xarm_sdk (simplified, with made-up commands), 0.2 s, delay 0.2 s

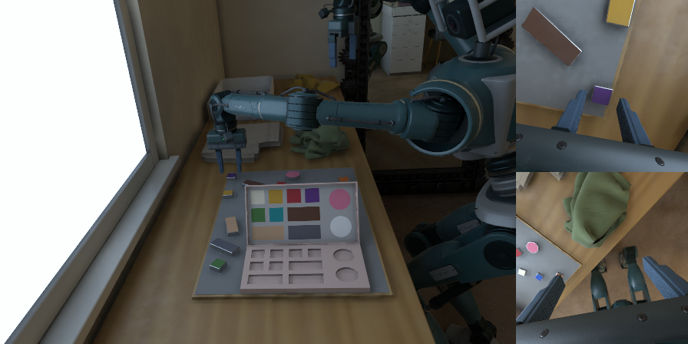R 416 16 312, 0 0 -100, 0 -100 0, 110. L 591 390 47, 0 1 -100, 81 59 1, 44. Base. Camera -247 1193 605, 60 -66 -45, -77 -64 -8
right.set_servo_cartesian([416.0, 16.4, 312.0, -180.0, 0.0, 0.0])
right.set_gripper_position(850)
left.set_servo_cartesian([590.9, 389.7, 46.9, 179.6, -0.7, 125.9])
left.set_gripper_position(337)
base.move(0.0, 0.0, 0.0)

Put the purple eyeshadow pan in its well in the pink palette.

right.set_servo_cartesian([416.1, 16.3, 311.8, -180.0, 0.0, 0.0])
left.set_servo_cartesian([590.2, 389.4, 30.5, 179.6, -0.6, 125.6])
base.move(-0.1, -0.1, 0.0)
